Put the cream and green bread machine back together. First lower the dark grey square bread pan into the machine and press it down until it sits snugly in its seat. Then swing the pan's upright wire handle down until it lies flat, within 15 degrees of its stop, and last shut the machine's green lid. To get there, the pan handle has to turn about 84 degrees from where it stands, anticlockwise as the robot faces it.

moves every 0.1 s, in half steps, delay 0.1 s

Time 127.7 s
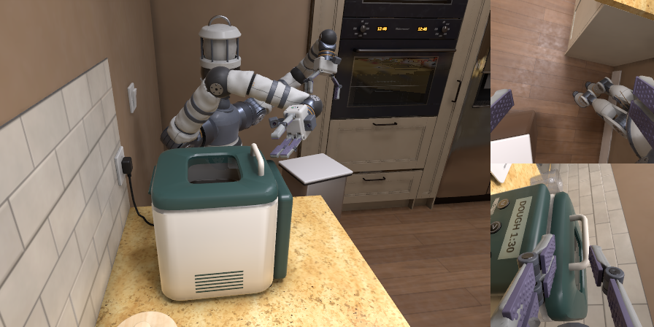C525 R519570438454514412476403496039e479548498 L573577579492590457408477469120e559571650

R552462550500498500540e543520539
R526478526500498500540e519510519
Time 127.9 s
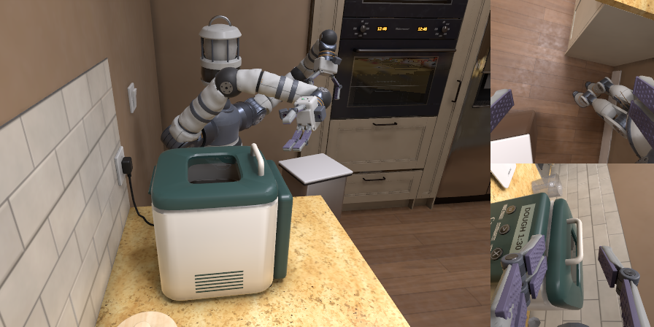C525 R526565444455515412476403496073e485549505 L573577579492590457408477469120e559571650

Re506504502
hold
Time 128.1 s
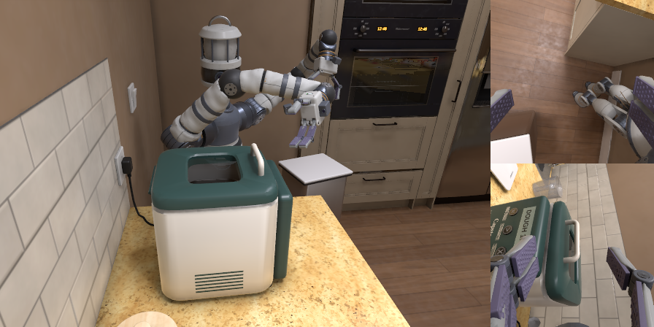C525 R528564446455515412476403496079e488551507 L573577579492590457408477469120e559571650

hold
hold
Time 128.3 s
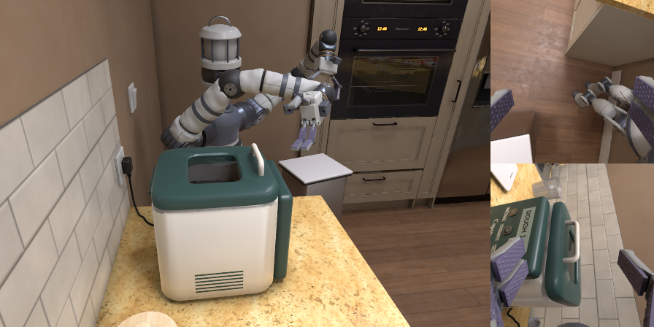C525 R528564446455515412476403496101e487551507 L573577579492590457408477469120e559571650

hold
hold
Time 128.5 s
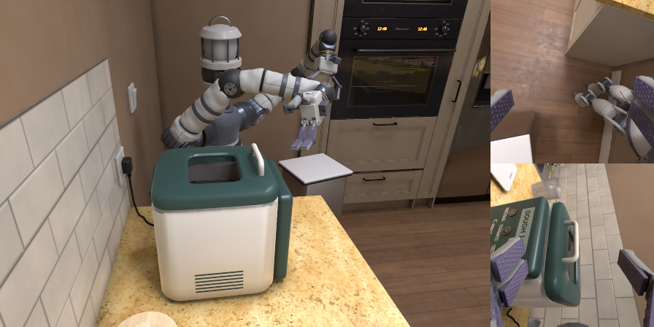C525 R528563446455514412476403496100e487551507 L573577579492590457408477469120e559571650

hold
hold
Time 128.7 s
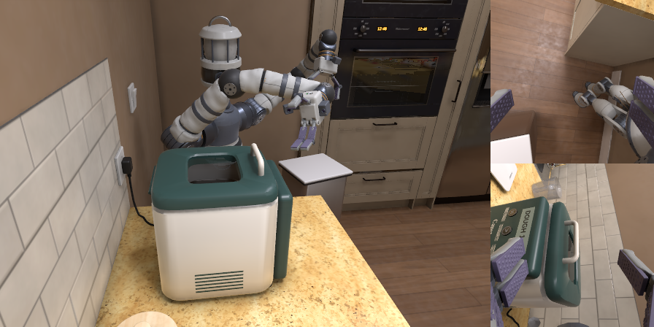C525 R528564446455514412476403496100e487551507 L573577579492590457408477469120e559571650

hold
hold
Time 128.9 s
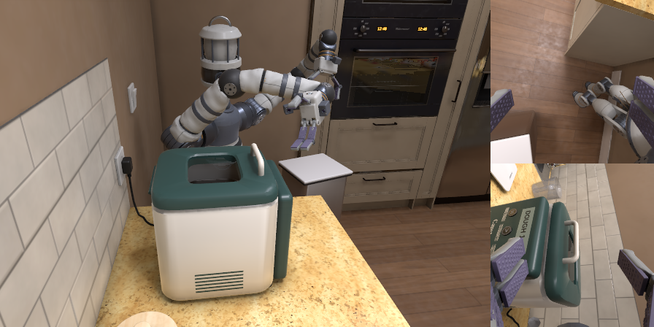C525 R528564446455514412476403496100e487551507 L573577579492590457408477469120e559571650

hold
hold
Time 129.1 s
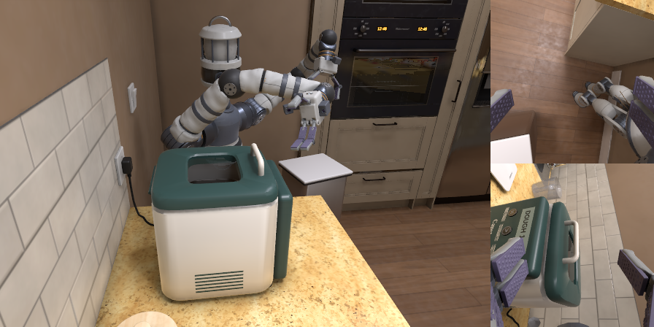C525 R528564446455514412476403496100e487551507 L573577579492590457408477469120e559571650

done
